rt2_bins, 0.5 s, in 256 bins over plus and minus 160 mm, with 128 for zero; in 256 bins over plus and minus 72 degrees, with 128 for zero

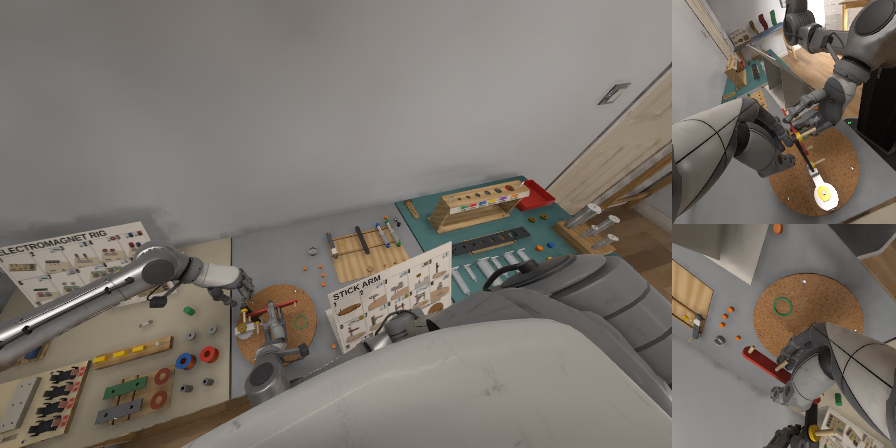R 392 54 161, 99 -10 -6, -6 0 -100, 36, tips 14 25 134, 26 77 135, 7 77 135, -11 45 69. L 433 134 215, -21 3 -98, 15 99 0, 11, tips 16 -37 134, 25 -64 135, 7 -64 135, -11 -65 131. Base. Head -24 52. Camera 123 -29 851, 56 -25 -79, -41 -91 0

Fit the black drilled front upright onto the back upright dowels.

0 101 131 128 128 128 128 166 128 128 128 128 128 128 128 128 128 128 127 129 128 128 128 128 128 128 229 128 128 128 128 128 128 128 128 128 128 128 128 128 128 128 128 128
